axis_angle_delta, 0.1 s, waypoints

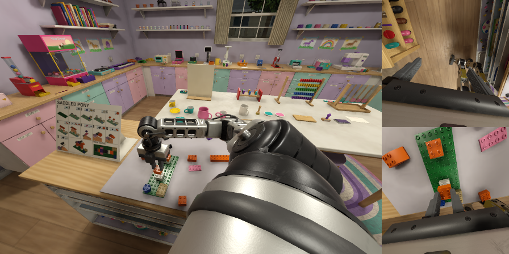R 388 -290 102, 0 0 -100, -94 -34 0, 24. L 351 395 377, 0 0 -100, 0 -100 0, 110. Base. Head -58 36. Camera 86 -74 561, 43 -69 -59, -85 -53 0

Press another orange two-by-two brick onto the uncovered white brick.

right position: 0.1 0.0 -1.7; rotation: -0.26 0.69 -0.67 0.4; gripper: 0.0
left position: 0.0 0.0 0.0
base: 0.0 0.0 0.0
head: 1.0 0.0
